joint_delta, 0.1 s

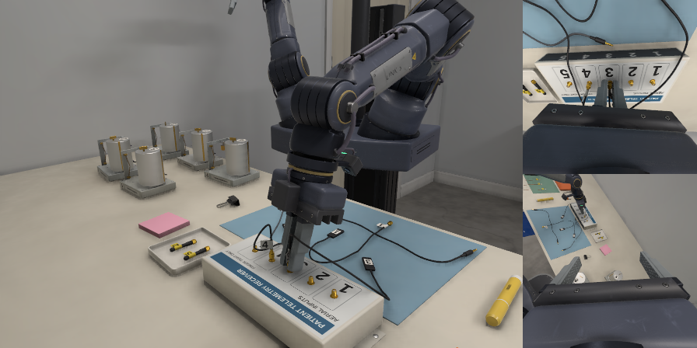R joints -20 -24 -8 107 1 52 121, 388 -204 471, 68 43 -59, 71 -58 40, 110. L joints 17 66 24 48 -41 57 -10, 703 272 58, 24 -8 -97, 30 95 0, 9. Torso joints 522. Camera 1085 553 346, -72 -62 -32, -65 76 -4

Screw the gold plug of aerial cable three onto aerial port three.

R500499500500500500500500 L526537570426513573188506
